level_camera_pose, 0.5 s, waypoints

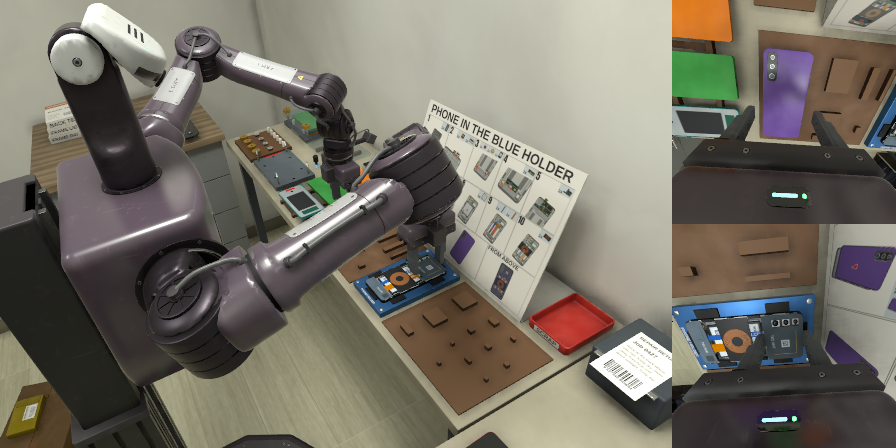R 115 690 786, 0 100 0, 89 0 46, 54. L -52 651 987, 0 100 0, 46 0 -89, 83. Base. Camera 723, -7 58 81, 99 11 0
R529672447500600500589500546054 L487663497500600500546500411083 B500500500

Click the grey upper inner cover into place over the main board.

R529672446500600499589500546069 B501499500
